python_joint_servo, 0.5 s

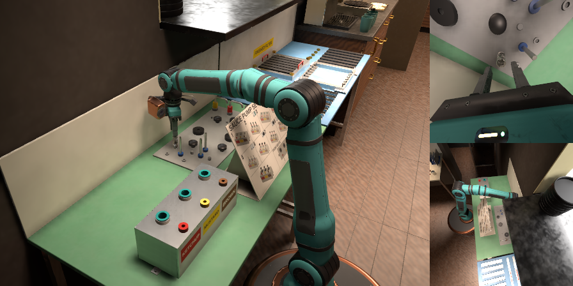R joints 11 11 93 0 76 -57, 749 -138 896, 0 0 -100, -72 70 0, 42. Base. Camera -27 892 1666, 41 -73 -54, -86 -51 3
arm.servo_j([0.197, 0.190, 1.631, -0.001, 1.321, -0.998])
arm.gripper.move(0.042)
base.move(0.000, 0.000, 0.000)

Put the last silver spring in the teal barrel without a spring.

arm.servo_j([0.201, 0.196, 1.669, -0.001, 1.278, -1.002])
